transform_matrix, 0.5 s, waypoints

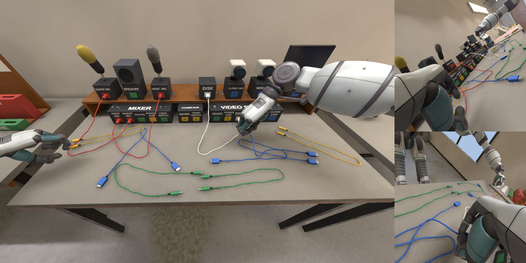R 653 -215 66, 1 6 -100, -45 89 5, 0, tips 24 47 133, 28 67 135, 9 54 85. L 550 510 66, 32 -39 -86, -54 68 -50, 9, tips 24 -37 133, 26 -79 136, 8 -54 93. Base. Head 0 45. Camera 247 0 480, 71 0 -71, 0 -100 0
right matrix: -0.893 -0.449 0.014 0.653 -0.448 0.892 0.058 -0.215 -0.038 0.046 -0.998 0.066; gripper: 0.000; thumb: 0.024 0.047 0.133; index: 0.028 0.067 0.135; middle: 0.009 0.054 0.085
left matrix: -0.783 -0.537 0.316 0.550 -0.623 0.678 -0.391 0.510 -0.004 -0.502 -0.865 0.066; gripper: 0.009; thumb: 0.024 -0.037 0.133; index: 0.026 -0.079 0.136; middle: 0.008 -0.054 0.093
base: 0.000 0.000 0.000
head: 0.000 0.785

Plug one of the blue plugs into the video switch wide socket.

right matrix: -0.993 0.097 0.069 0.699 0.101 0.993 0.058 -0.276 -0.063 0.065 -0.996 0.043; thumb: 0.024 0.050 0.132; index: 0.028 0.063 0.134; middle: 0.009 0.054 0.086
left matrix: -0.782 -0.537 0.316 0.550 -0.623 0.678 -0.391 0.510 -0.004 -0.502 -0.865 0.067; thumb: 0.024 -0.037 0.134; middle: 0.008 -0.054 0.092
